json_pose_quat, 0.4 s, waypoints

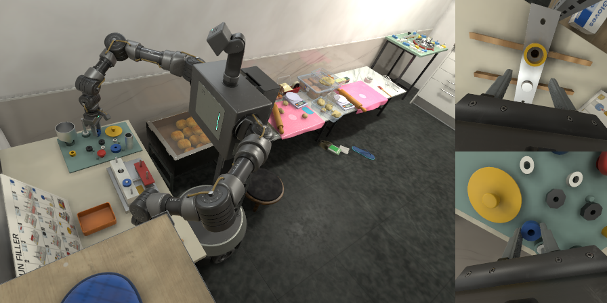R 528 -421 38, 0 0 -100, 64 77 0, 35. L 534 312 68, 0 0 -100, 97 24 0, 72. Base. Camera 684 779 1118, -48 -52 -71, -83 53 17
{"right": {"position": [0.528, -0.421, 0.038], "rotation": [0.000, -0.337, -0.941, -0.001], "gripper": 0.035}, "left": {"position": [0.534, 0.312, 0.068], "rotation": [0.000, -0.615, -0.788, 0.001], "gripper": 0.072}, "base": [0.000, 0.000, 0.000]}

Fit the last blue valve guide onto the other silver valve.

{"right": {"position": [0.527, -0.420, 0.043], "gripper": 0.001}}
